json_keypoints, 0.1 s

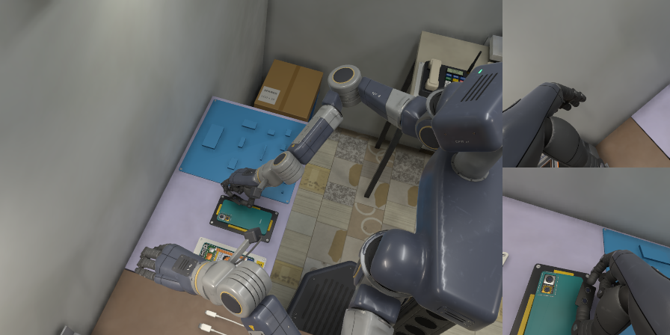R 504 42 852, 3 26 -96, 99 -11 0, 19, tips 16 23 107, 17 70 108, 6 44 66, -10 42 59, -22 41 53. L 453 390 1158, 26 0 -97, -97 0 -26, 96, tips 15 12 123, 21 -106 124, 4 -106 125, -12 -107 122, -28 -104 102. Base. Camera 195 613 2029, 23 -50 -84, -88 -48 4
{"right": {"points": [500.7, 10.6, 967.9, 484.6, 44.5, 852.3, 523.0, 40.3, 852.1], "thumb": [16.3, 23.1, 106.9], "index": [17.1, 69.5, 108.1], "middle": [6.4, 44.0, 66.1], "ring": [-10.2, 41.7, 58.7], "little": [-21.9, 40.5, 53.3]}, "left": {"points": [421.7, 389.9, 1273.5, 396.6, 390.0, 1142.6, 508.6, 389.8, 1172.5], "thumb": [15.1, 12.0, 123.1], "index": [21.1, -105.7, 124.2], "middle": [4.0, -106.2, 125.3], "ring": [-12.5, -106.9, 121.5], "little": [-28.1, -104.4, 102.2]}, "base": [0.0, 0.0, 0.000]}

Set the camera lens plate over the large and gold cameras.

{"right": {"points": [513.5, 51.4, 968.0, 498.1, 82.6, 852.5, 521.5, 85.1, 852.5], "thumb": [16.1, 27.1, 105.7], "index": [17.9, 64.6, 105.8], "middle": [6.3, 44.0, 64.8], "ring": [-10.2, 42.2, 57.6], "little": [-21.6, 41.3, 52.2]}, "left": {"points": [421.7, 389.7, 1273.3, 396.5, 389.8, 1142.5, 508.6, 389.5, 1172.3]}, "base": [0.1, 0.1, 0.000]}
